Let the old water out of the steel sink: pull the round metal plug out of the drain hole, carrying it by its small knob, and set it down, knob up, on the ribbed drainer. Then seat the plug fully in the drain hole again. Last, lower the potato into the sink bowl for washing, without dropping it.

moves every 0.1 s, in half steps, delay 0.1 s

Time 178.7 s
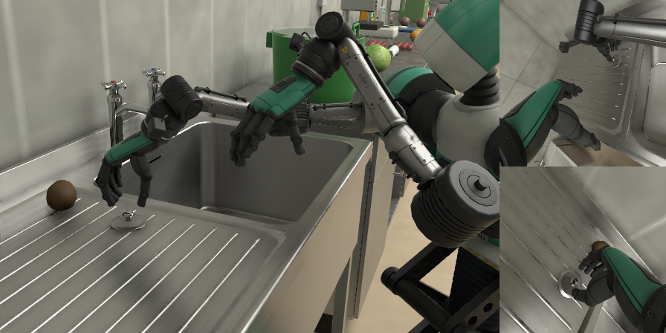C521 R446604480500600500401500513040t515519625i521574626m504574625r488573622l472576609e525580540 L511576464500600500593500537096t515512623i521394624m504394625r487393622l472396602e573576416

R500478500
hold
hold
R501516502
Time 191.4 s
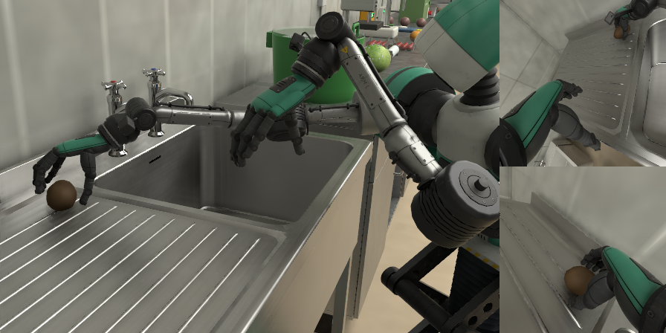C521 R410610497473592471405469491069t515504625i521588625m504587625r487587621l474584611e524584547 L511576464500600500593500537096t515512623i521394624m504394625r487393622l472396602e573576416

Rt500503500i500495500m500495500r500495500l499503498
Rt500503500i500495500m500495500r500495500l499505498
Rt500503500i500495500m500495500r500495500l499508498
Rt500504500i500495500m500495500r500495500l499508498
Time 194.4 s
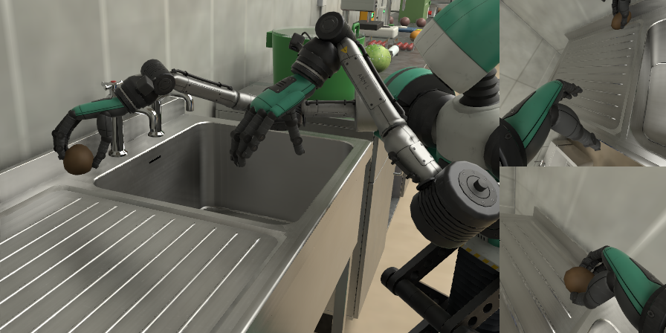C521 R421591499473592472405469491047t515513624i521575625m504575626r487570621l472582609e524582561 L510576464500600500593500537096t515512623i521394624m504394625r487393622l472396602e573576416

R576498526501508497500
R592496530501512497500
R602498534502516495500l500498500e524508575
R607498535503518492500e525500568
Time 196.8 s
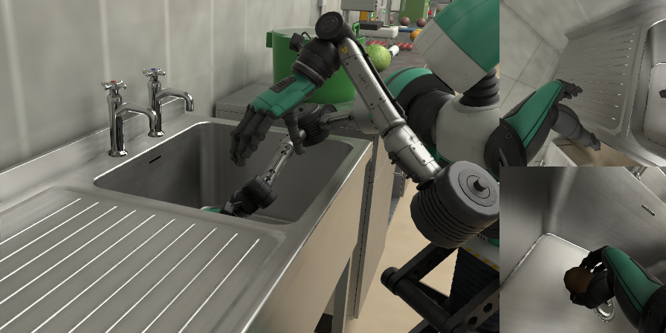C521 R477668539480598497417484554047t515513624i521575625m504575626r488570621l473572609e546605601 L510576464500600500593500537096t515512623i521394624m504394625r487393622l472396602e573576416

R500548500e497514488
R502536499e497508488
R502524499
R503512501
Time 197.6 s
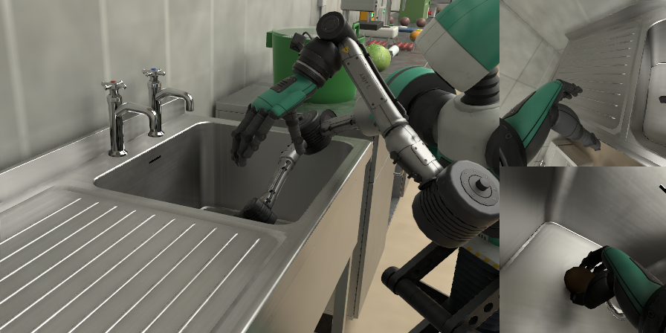C521 R477679540479598498417483554047t515513624i521575625m504575625r488570621l473572609e546609598 L511576464500600500593500537096t515512623i521394624m504394625r487393622l472396602e573576416

Rt500516498i500492499m500495499r500498500
R502506499t500506500i500497500m500498500r500499500
R502502499t500499500i500501500m500501500r500501500l500501500
R500500500t500499500i500501500m500501500r500501500l500502500
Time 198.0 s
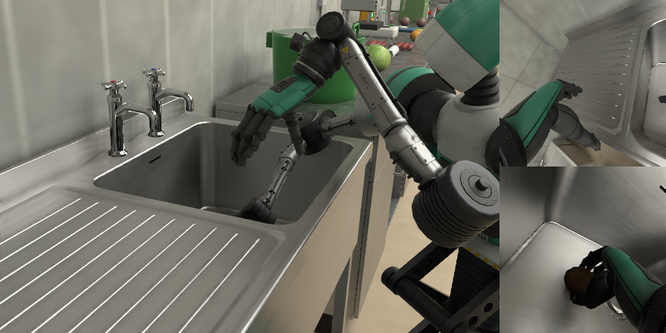C521 R477679540479598498417484554048t515512625i521575626m504575626r487570622l473572609e546609598 L511576464500600500593500537096t515512623i521394624m504394625r487393622l472396602e573576416

R500496500t500499500i500502500m500502500r500502500l500503500
R500492500t500498500i500502500m500502500r500503500l500503500
R502488499t500496500i500507500m500507500r500508500l500507500
R502482499t500492500i500512500m500512500r500514500l500513500
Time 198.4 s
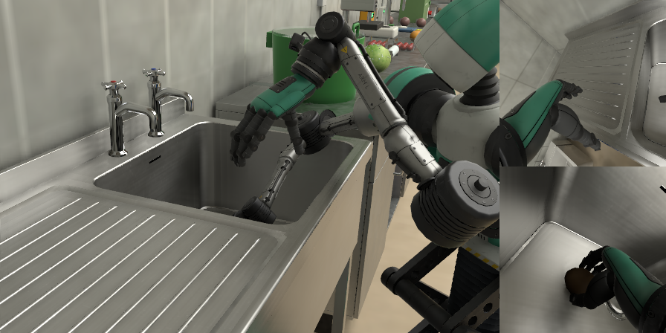C521 R477679539480598498417484554054t515509625i521578626m504578626r487573622l473576609e546609598 L511576464500600500593500537096t515512623i521394624m504394625r487393622l472396602e573576416

R500470500t500487500i500515500m500515500r500517501l500516499
R498454501t500491500i500511500m500511500r500516500l500512498
R501436502t500497500
R501418502l500504499
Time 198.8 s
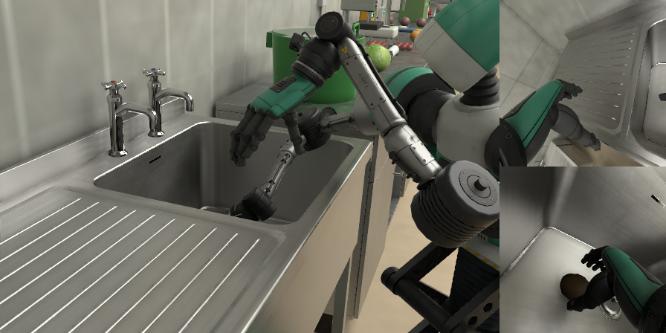C521 R477671539480598498417484554082t515497625i521594626m504594626r487593622l472594608e546607600 L511576464500600500593500537096t515512623i521394624m504394625r487393622l472396602e573576416

R503404501
R504394500e496462515
R505390502e496460515
R508388503e497464512
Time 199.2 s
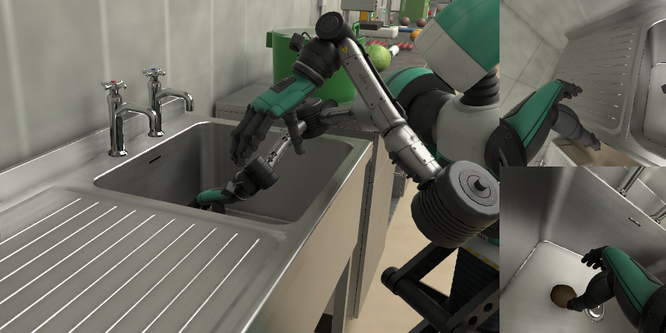C521 R478651540480598498417484554081t515498625i521594626m504594626r487595622l473595607e546600603 L511576464500600500593500537096t515512623i521394624m504394625r487393622l472396602e573576416

R511388504e498466510
R513390505e499468507
R515390504e497470504
R517394503
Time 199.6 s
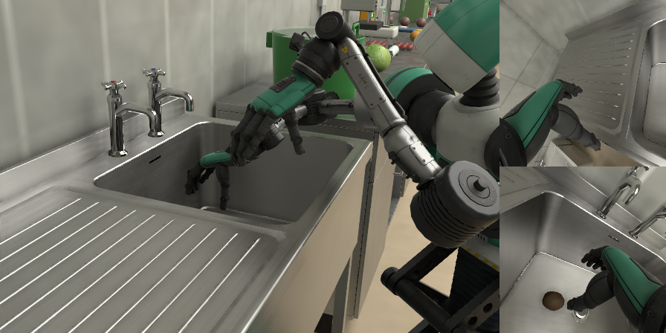C521 R480628540480598497417484554081t515498625i521594626m504594626r487596622l473595607e546593606 L511576464500600500593500537096t515512623i521394624m504394625r487393622l472396602e573576416

R515402504
R512414503
R511424504
R510438502
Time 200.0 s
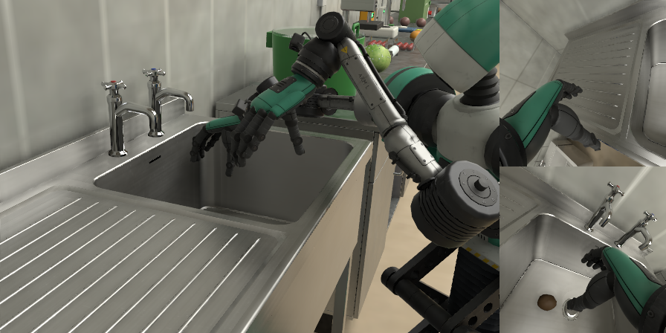C521 R483608541480598497417485554081t515498625i521594626m504594626r487596622l473595607e545588606 L511576464500600500593500537096t515512623i521394624m504394625r487393622l472396602e573576416

R508450503
R505472502
hold
R500500500
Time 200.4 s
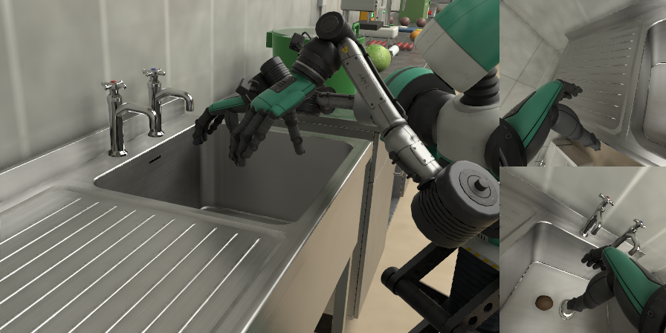C521 R485600542480598497417485554081t515498625i521594626m504594626r487596622l473595607e543586604 L511576464500600500593500537096t515512623i521394624m504394625r487393622l472396602e573576416

hold
hold
hold
hold
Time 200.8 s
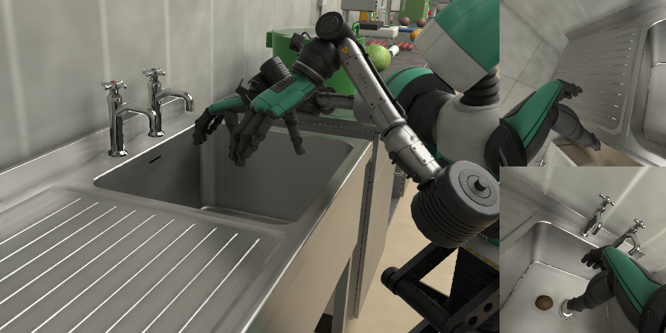C521 R485600542480598497417485554081t515498625i521594626m504594626r487596622l473595607e543586604 L511576464500600500593500537096t515512623i521394624m504394625r487393622l472396602e573576416

hold
hold
hold
hold
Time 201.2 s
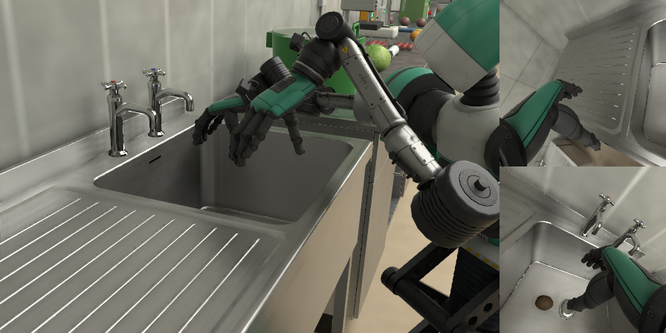C521 R485600542480598497417485554081t515498625i521594626m504594626r487596622l473595607e543586604 L511576464500600500593500537096t515512623i521394624m504394625r487393622l472396602e573576416

done
